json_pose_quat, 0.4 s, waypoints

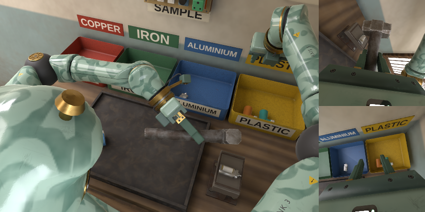R 736 -218 253, 50 7 -86, 16 -99 1, 48. L 428 -129 190, -20 -85 -48, -58 -29 76, 29. Base. Camera 86 -189 711, 58 29 -76, 45 -89 0
{"right": {"position": [0.736, -0.218, 0.253], "rotation": [0.016, -0.961, -0.081, -0.263], "gripper": 0.048}, "left": {"position": [0.428, -0.129, 0.190], "rotation": [0.504, 0.801, -0.315, 0.076], "gripper": 0.029}, "base": [0.000, 0.000, 0.000]}

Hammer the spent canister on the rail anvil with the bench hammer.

{"left": {"position": [0.444, -0.109, 0.142], "rotation": [0.412, 0.844, -0.292, 0.179], "gripper": 0.000}}
